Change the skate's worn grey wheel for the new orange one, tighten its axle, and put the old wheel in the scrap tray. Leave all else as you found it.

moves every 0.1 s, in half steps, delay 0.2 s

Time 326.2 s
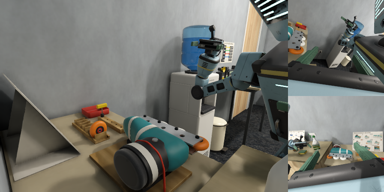C514 R572491455443506418418486556110e596563519 L598528352474507596592472527110e674550260

hold
R500494500 L500494500
R503480501e504482502 L500480500e496504509
R503464501e506466503 L503462501e493500516
R501452502e507454505 L502452499e491490517
R500448500500500500500e507448508 L500448500498500501500e490482515
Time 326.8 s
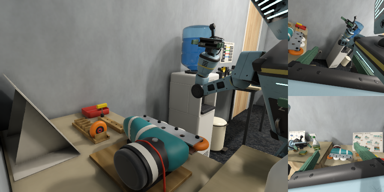C514 R572488455443506418418485556110e596560520 L598525352475507596592472526110e673550261

R500446500e506446506 L500446500e489478513
R500454500e505456501 L500456500e495478515
R499470498e506472494 L498470501502500499500e502482515
R496488498e506490494 L497488499e501498513
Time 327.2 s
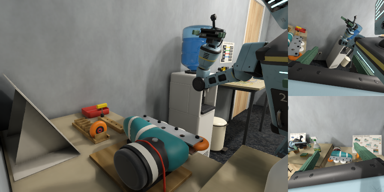C514 R573477455443506418418485556110e597549521 L599513352474508596592473527110e671547264

R497500499 L497500499e499508510
Le498506504
L500498500500500500500
R500498500
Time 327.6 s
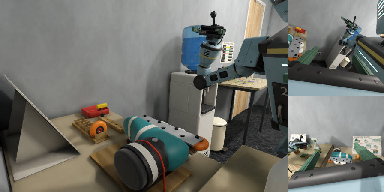C514 R572474455443506418418486556110e598546520 L598511351474507596592472527110e671546267

R500498500500500500477 L500500500500500500480
R490506499501502497500 L495508496496496500500
R476516495502502496460 L490518490490492499469
R456530488505504493500 L477534481482484497500
R438542485507508489471 L466552469475476496473
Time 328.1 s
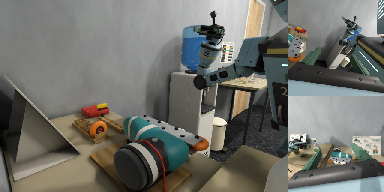C514 R571475455443507418418486556089e599545520 L598512351473508596592473528090e672545267

R427550482509508488500 L460562463470472496500
R423554480509508488500 L458566460467470496483
R425556474510510485500 L458566460467468496500
R432558466510510485500 L461560460469470495500
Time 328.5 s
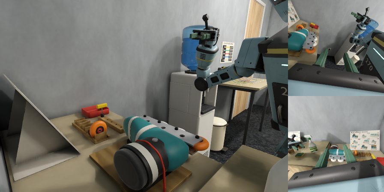C514 R561482452440514421420488558045e600547520 L592521346462523590587475543050e676540264

R440558456510510485500 L470546469476478495500
R448558447510510485500 L479532480483484498500
R455556443511510487500 L489518488
R461554444509510488500 L497504495497498499500
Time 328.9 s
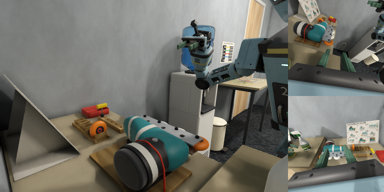C514 R544496443437528427423493563046e601543523 L583535337445544570573486567039e677535262

R470552448508510486500 L502500499
R482548457506508487500e470462492
R487544461507508489500e452514465
R489550453509508488500e440540444
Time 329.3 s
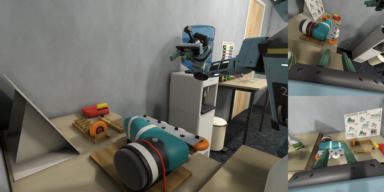C514 R535508431436540434427496568046e597528526 L582537335442548566571488570039e677535262

R489560444510510485500
R486568439512512484500
R479572440512512481500
R472570444512510481500e451524427
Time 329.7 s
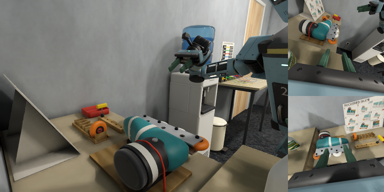C514 R532519421436550441432498573046e585534515 L582537336442548566571488570039e677535262

R467566450513510483500e459516433
R470556460511510487500
R479540471507508489500
R488524484
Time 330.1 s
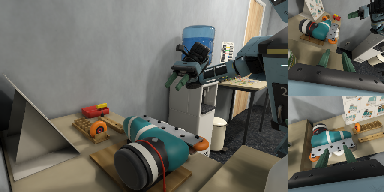C514 R526535409439564452438500578046e574541499 L582537335442548566571488570039e677535262

R494508494
hold
R500500500
hold
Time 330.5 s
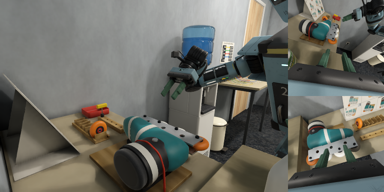C514 R523541404441568457441500581046e572543492 L582537335442548566571488570039e677535262

B500499500
B501497500
B503493500
L498500501 B505488499
B506484499
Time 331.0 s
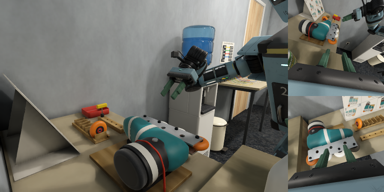C514 R523541405441568456441500581046e572543493 L582537336442547566571488570039e677535262

B507480499
B509477500
B510474499
B511471499
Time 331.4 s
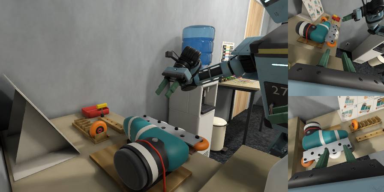C514 R517541411441568457441500581046e567543498 L576537342442547567571488570039e672535267

B512468499
B513466499
B513464498
B513463498
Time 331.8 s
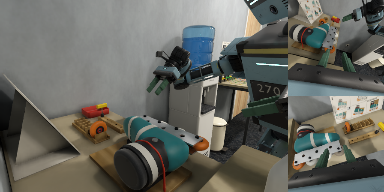C514 R508541422441568457441500581046e558543508 L566537353443547567571488569039e662535277

B514463499
B515462499
B514462499
B514463499
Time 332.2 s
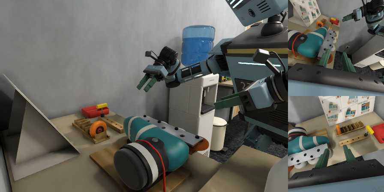C514 R498541434441568457442500581046e547543522 L556537365443548567571488569039e650535290

B513465499
B513466498
B512467498
B511470499
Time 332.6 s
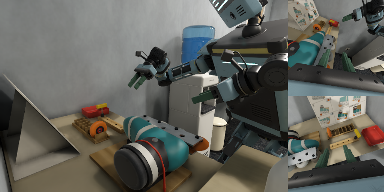C514 R486541448440568457442500581046e536543535 L544537378443548567572488569039e638535303

B510473499
B510476499
R501500497502500499500 B508479499
B506483500
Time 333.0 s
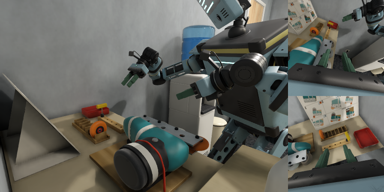C514 R476541460440568457442500582046e527543546 L533537390444548567572488568039e628535314

B505487500
B504491500
B502495499
hold
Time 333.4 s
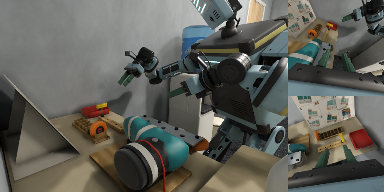C514 R471541466441569458442500582046e521543552 L528537396444548567572488568039e622535320

hold
hold
hold
hold
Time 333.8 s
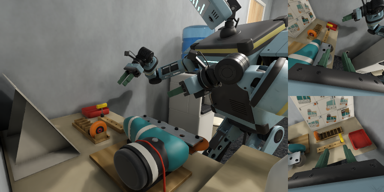C514 R470541466440569458442500582046e520543553 L528537396444547568572488568039e621535321

R492506498504500495500 L479540475480482498492
R483514494509498488497 L463572452465468495500
R468526488518496478500 L472552463476476498500
R457536486524496470500 L489518485491490501500
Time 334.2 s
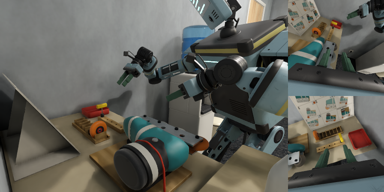C514 R469542466442571459442500582046e520543552 L525543393439554558566494575031e621535321

R453540483527494463500
R452540484527494463500
R453538486528494465500
R455536487527494466497
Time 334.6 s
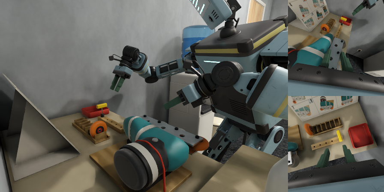C514 R461549463460586470439499580043e513539540 L523547390435559549560500580031e620535321

R461530488524496470500
R463526489522496474500
R467522491519496477500
R473518493515498482500
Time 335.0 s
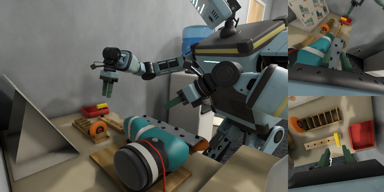C514 R450557460487599489435500576040e507530521 L523547390435559549560500580031e620535321

R481512495512500489500
R490506499506500494500
hold
hold
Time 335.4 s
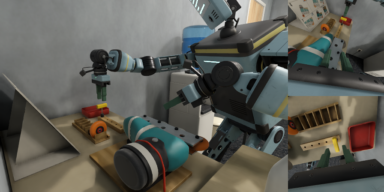C514 R446560458500600500434501575040e506521504 L523547390435559549560500580031e620535321

hold
R499526498501500502500
R499550498501498502500
R499556498
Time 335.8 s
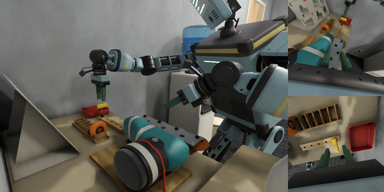C514 R445561458500600500434500575040e506520503 L523547390435559549560500580031e620535321

R497544499
R500536500
R502524499
R500512500
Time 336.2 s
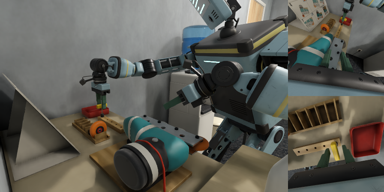C514 R445572458500600500433500575040e507525503 L523547390435559549560500580031e620535321

hold
hold
R502500499500500500460
hold
